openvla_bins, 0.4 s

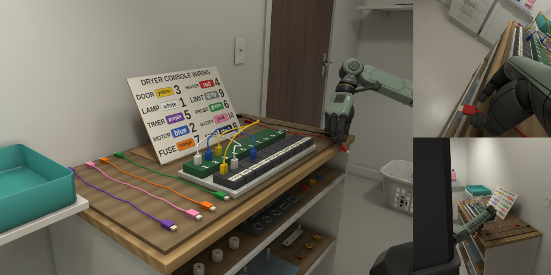R 480 5 1199, 8 96 26, -66 24 -72, 13, tips 19 34 149, 21 79 150, 8 52 89, -13 48 79. Base. Camera 1267, 0 -95 -32

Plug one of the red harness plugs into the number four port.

132 131 125 107 135 99 35 128 128 128 128 128 128 128 128 128 128 128 128 128 128 128
